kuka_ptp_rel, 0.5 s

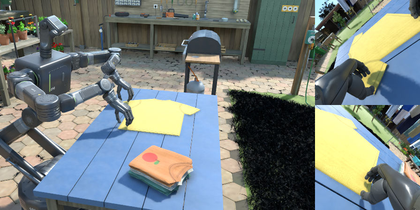R joints 95 30 -86 104 -128 78 -110, 557 -51 32, 0 0 -100, 99 14 0, 35, tips 15 22 124, 21 72 125, 4 72 125, -12 72 122, -27 74 109. L joints 98 64 -91 138 50 -85 85, 432 225 32, 0 0 -100, -99 -15 0, 36, tips 15 -21 124, 21 -72 125, 4 -72 125, -12 -73 122, -28 -75 109. Torso joints 172. Base. Camera 1117 -1185 708, -28 86 -42, 95 32 2

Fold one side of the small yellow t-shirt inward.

R: PTP_REL {A1 -0.36, A2 -0.05, A3 -0.26, A4 -0.26, A5 -0.42, A6 -0.41, A7 0.04}
R: GRIP(35.0)
L: PTP_REL {A1 -0.59, A2 -0.01, A3 -0.29, A4 -0.05, A5 -0.80, A6 0.29, A7 0.21}
L: GRIP(36.1)
